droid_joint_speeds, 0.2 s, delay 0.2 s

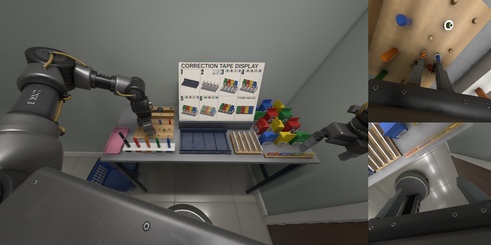R joints -39 135 32 120 -59 21 153, 445 -385 210, 0 0 -100, 0 -100 0, 110. L joints 99 42 -124 108 -61 -2 98, 481 325 20, 0 0 -100, -82 -58 0, 25. Torso joints 755. Camera 125 21 597, 63 18 -76, 27 -96 0

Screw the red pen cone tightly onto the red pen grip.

[0.00, 0.00, 0.00, 0.00, 0.00, 0.00, 0.00, 0.00, 0.00, 0.00, 0.00, 0.00, 0.00, 0.00, 0.00, 1.00, 0.000]
